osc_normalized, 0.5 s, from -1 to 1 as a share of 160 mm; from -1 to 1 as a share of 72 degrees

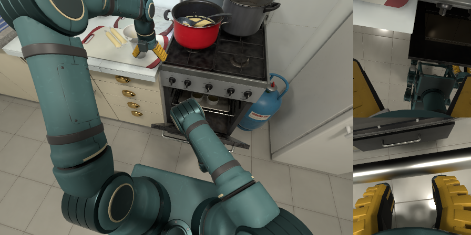R 403 -78 556, 56 0 -83, 0 -100 0, 47. L 606 264 1009, 0 0 -100, 0 -100 0, 87. Camera 75 16 1476, 49 12 -86, 24 -97 0

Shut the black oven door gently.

[0.205, -0.001, 0.134, -0.002, -0.020, -0.001, -0.03, 0.000, 0.000, 0.000, 0.000, 0.000, 0.000, -1.00]
